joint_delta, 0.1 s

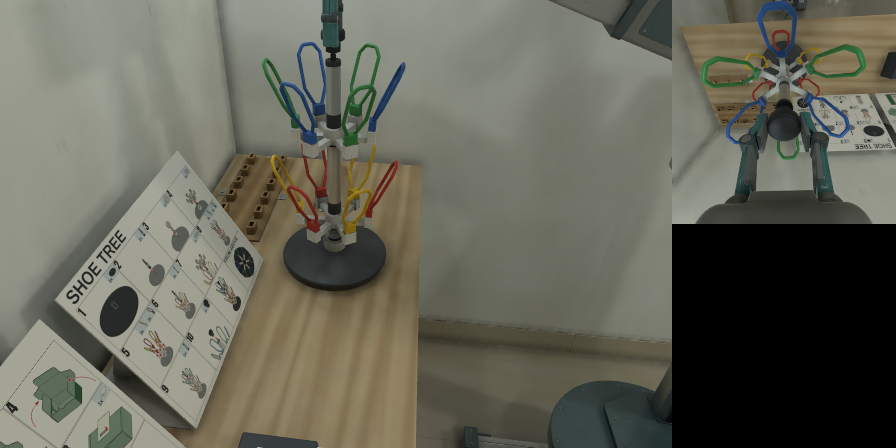R joints 5 109 161 161 0 -109 -5, 786 -68 490, 0 0 -100, 0 100 0, 40. Torso joints 705. Base. Camera 652 834 749, 12 -80 -59, -99 -14 -1

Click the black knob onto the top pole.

R500494498498501511495490
